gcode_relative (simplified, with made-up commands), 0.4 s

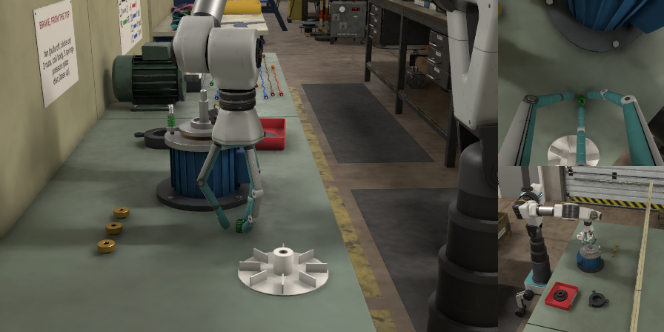R 435 19 18, 0 0 -100, -100 0 0, 30, tips 0 -22 200, 19 10 199, -18 11 199. Base. Camera 429 1027 466, -1 -95 -32, -100 1 -1

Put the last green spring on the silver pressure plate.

G91 G1 X0.0 Y0.0 Z0.0 A0.0 B0.0 C0.0 S20.6
M100 (thumb) 0.0 5.7 0.5
M100 (index) -3.7 -2.5 1.1
M100 (middle) 2.3 -1.8 1.1
